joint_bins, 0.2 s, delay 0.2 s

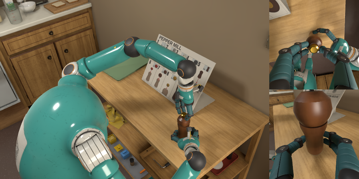R joints 40 38 12 117 93 -79 48, 486 -146 58, 26 89 -37, 96 -27 1, 41, tips 0 -29 145, 12 28 146, -12 31 146. L joints 146 19 -89 62 119 -89 161, 489 -142 169, -1 -2 -100, -1 -100 2, 29, tips 0 24 146, 12 -23 147, -12 -23 147. Torso joints 349. Base. Camera 92 -820 960, 21 74 -64, 94 -33 -8

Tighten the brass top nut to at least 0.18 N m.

128 128 128 128 128 128 128 54 128 128 128 128 128 128 128 128 128 128 128 128 128 128 128 128 35 128 128 128 128 129 128 128 129 128 128 128 128 128
